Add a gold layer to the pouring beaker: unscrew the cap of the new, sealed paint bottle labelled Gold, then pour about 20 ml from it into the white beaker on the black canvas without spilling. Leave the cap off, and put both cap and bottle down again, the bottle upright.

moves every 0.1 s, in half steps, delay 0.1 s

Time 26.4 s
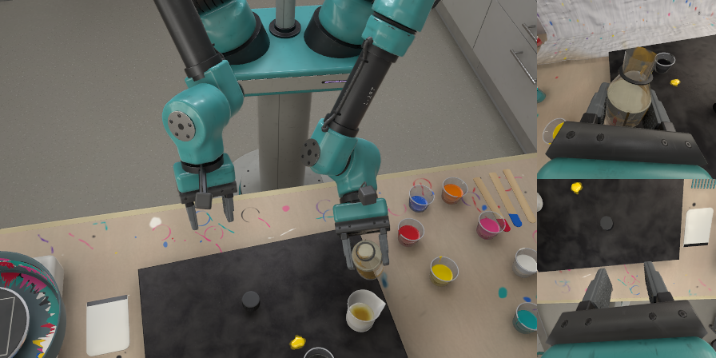C553 R474691374506593463405495470051 L541703359508531405402520498050

L483498510474500525500
L484502512474500522500
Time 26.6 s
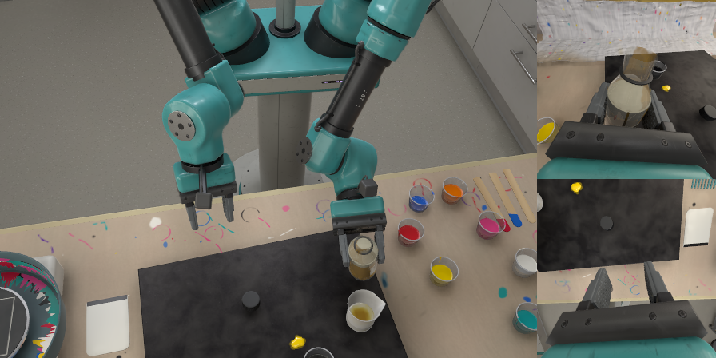C553 R474691374506593463405495470051 L539702361505520402400508497050

L487512510480500517500
L492520506487500512500
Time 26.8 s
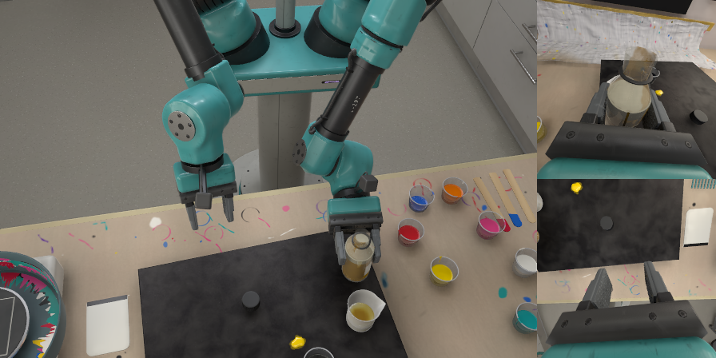C553 R474691374506593463405495470051 L538703361504514401400503497050

L495526504492498506500
L498524501
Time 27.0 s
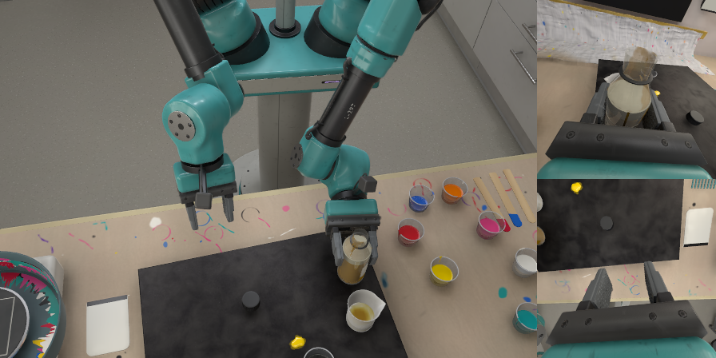C553 R474691374506593463405495470051 L537706362504511401400500496050

L500518500498500501500
L503510500498500501526
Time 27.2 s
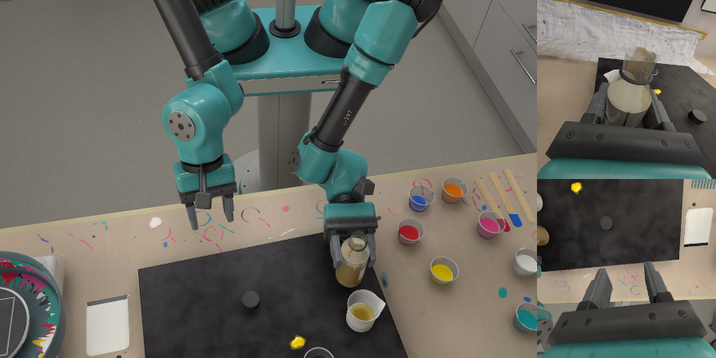C553 R474691374506593463405495470051 L537708362504511401400500496050

L500504500500500500500
L500502500
